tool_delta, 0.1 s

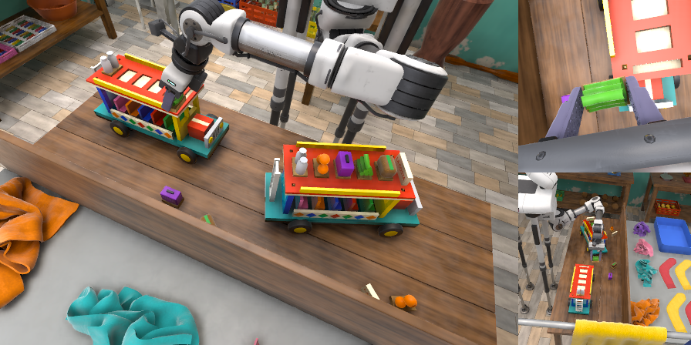R -172 466 528, -41 90 14, 33 1 94, 50. Base. Camera 721, 5 82 57, 100 -6 0

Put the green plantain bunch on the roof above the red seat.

R546532516499500503490
